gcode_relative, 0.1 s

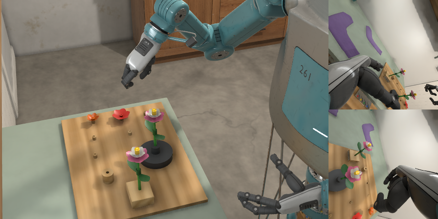R 440 -340 241, 11 -30 -95, 91 42 -3, 17, tips 17 24 106, 17 70 108, 7 44 74. L 303 54 180, 31 -95 2, -88 -27 40, 96, tips 15 12 123, 21 -106 124, 4 -106 125. Camera 787 598 924, -33 -72 -62, -90 43 -1

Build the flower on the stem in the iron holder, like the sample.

M2
